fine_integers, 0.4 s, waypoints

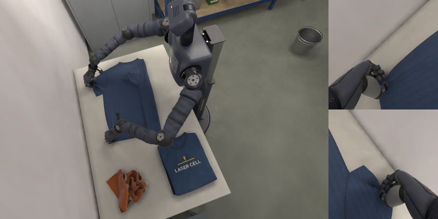R 701 -253 813, -1 -1 -100, 90 44 -2, 4, tips 17 45 118, 20 62 123, 4 67 123, -12 69 122, -28 71 109. L 624 220 813, -2 0 -100, -100 6 2, 9, tips 16 -41 120, 21 -63 123, 4 -66 123, -12 -66 122, -28 -68 109. Base. Camera 362 736 2113, -9 -42 -90, -96 28 -4
70132,-25326,81257,-16590,-26593,228,437,1695,4543,11760,2025,6237,12264,444,6723,12330,-1244,6884,12162,-2797,7085,10933,62379,21982,81281,21388,-22784,-204,871,1637,-4089,11977,2108,-6324,12315,407,-6595,12333,-1246,-6590,12175,-2786,-6772,10905,0,0,0

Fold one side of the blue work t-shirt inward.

69654,-25606,80767,-16571,-26566,305,2344,1536,2732,12376,2095,6725,12521,446,6764,12478,-1243,6799,12162,-2752,6955,10933,61995,22079,80965,21379,-22765,-257,1244,1577,-3612,12241,2109,-6338,12409,407,-6461,12451,-1245,-6105,12173,-2793,-6317,10901,-1,0,1
